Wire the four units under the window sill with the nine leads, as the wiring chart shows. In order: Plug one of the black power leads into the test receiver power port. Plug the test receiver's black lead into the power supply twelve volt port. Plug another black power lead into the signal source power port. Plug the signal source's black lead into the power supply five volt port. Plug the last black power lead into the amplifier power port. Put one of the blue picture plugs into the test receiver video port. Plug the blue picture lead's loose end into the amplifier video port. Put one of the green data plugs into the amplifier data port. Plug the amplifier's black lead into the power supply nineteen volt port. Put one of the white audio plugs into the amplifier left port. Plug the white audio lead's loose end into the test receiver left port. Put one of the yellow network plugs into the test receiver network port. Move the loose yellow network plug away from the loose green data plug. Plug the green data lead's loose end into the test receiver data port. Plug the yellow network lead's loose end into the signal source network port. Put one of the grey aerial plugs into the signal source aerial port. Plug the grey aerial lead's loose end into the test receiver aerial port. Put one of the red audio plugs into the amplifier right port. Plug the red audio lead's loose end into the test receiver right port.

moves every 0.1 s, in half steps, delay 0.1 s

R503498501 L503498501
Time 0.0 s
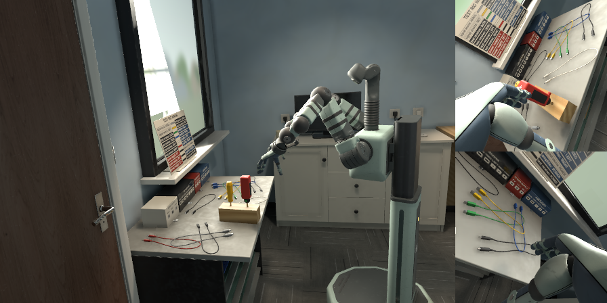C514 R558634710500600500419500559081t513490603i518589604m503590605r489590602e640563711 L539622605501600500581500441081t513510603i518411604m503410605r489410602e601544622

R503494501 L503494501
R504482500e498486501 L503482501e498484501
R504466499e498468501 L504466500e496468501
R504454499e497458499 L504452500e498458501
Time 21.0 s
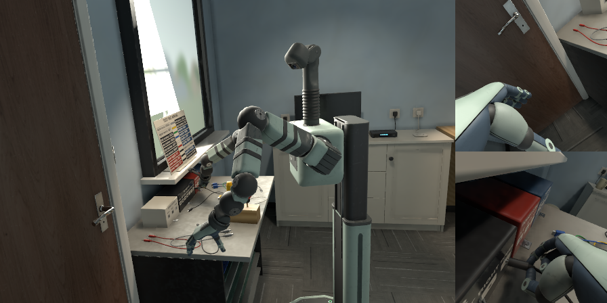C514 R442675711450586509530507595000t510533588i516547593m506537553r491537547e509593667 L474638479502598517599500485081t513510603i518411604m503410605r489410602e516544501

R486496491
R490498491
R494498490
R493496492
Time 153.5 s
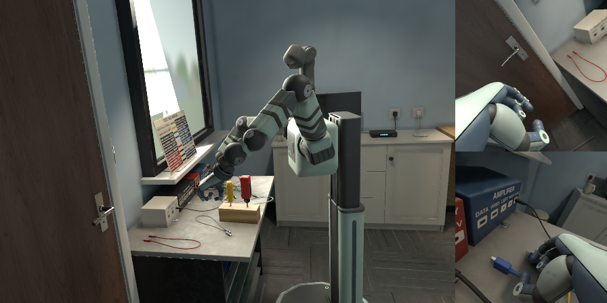C514 R466677738453586517534500594009t514524590i515554591m506537562r491534555e516582701 L479609505503598518599500486009t515476590i514445591m505463562r492466556e555524516

R482512503500496500500t500500501i500501500m500500501r500500501
R482516503500496500500
R488518503t500499500i500501500
R493518503
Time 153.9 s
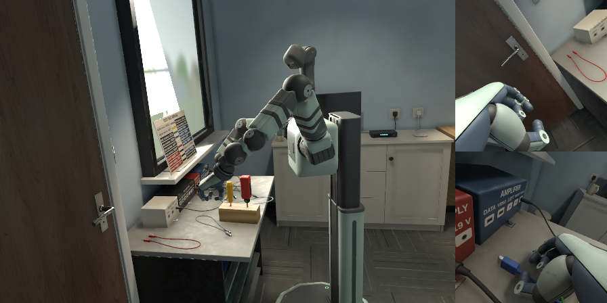C514 R463680739452587516532500595008t514525591i515554591m505537562r492534555e515585699 L479609505502598518599500486009t515476590i514445591m505463562r492466556e555524516

R494518502
hold
R502502499
hold
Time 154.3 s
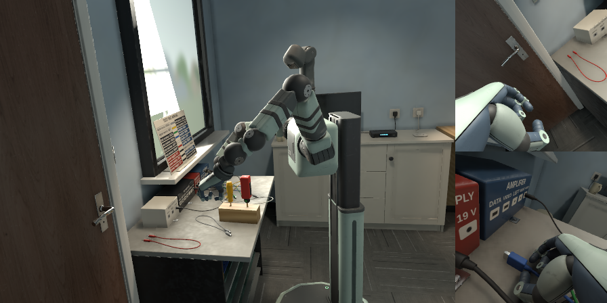C514 R461684739453587516531500595009t514524590i515555591m505537562r492534555e514589698 L479609505502598518599500486009t515476590i514445591m505463562r492466556e555524516

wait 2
R502500499
R502504499
R502506499
R502504499
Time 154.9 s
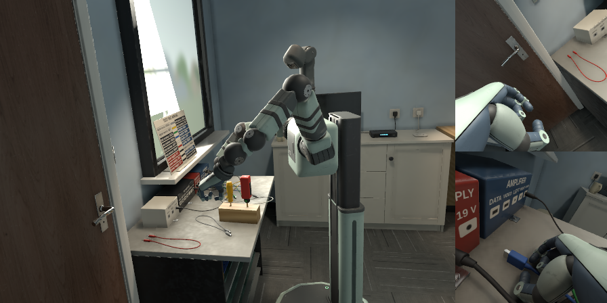C514 R461685739453587516531500595009t514524590i515555591m505537562r492534555e514590697 L479609505502598518599500486009t515476590i514445591m505463562r492466556e555524516

R502504499
R503506501
R503506501
R502504499t500502500i500499500
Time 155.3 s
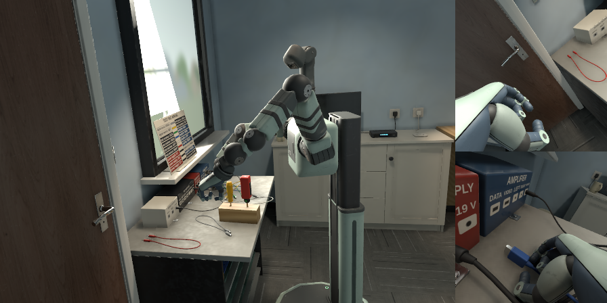C514 R461686739452586516531500595009t515524590i515555591m505537562r492534555e513591697 L479609505502598518599500486009t515476590i514445591m505463562r492466556e555524516

R502500499t500505500i500495500
R503498501
R501500502i501495500
R503502501i501495500
